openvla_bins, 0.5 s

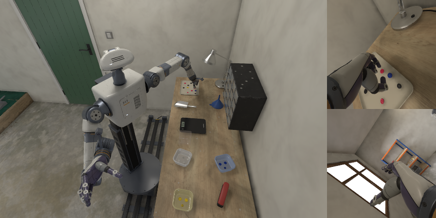R -195 251 582, 69 34 -64, -72 37 -58, 96, tips 15 -12 123, 21 106 124, 4 106 125, -13 107 122, -28 104 102. L 340 -233 1880, 5 73 68, -48 62 -62, 18, tips 17 -24 107, 17 -71 108, 6 -43 74, -10 -40 66, -21 -39 59. Base. Camera 1188, -5 -73 -68

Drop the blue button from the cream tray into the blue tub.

128 128 128 128 128 128 255 128 128 128 128 128 128 128 128 128 128 128 128 128 128 128 129 153 151 128 128 128 48 128 128 128 128 128 128 128 128 128 128 128 128 128 128 128 128 128 128
